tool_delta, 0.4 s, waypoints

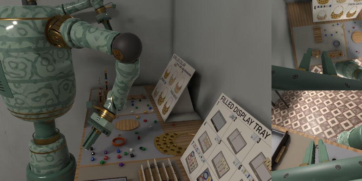R -207 515 887, -57 71 -41, -58 0 81, 10. L -160 183 1643, 37 92 -10, -24 0 -97, 26. Base. Camera 591, -1 32 95, 100 4 0

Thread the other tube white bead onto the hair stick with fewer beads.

R480581436491500510498 L500500500 B500500500
